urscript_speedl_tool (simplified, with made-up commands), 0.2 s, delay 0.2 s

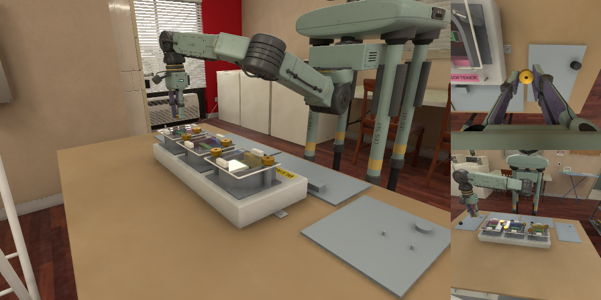R -178 190 937, -1 100 0, -57 0 82, 24. Base. Camera 309, -1 34 94, 100 3 0

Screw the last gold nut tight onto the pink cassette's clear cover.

speedl(in_tool([0.108, -0.050, -0.051, 0.01, -0.01, -1.61]), a=5)
rq_move(224)
set_base([0.000, 0.000, 0.00])
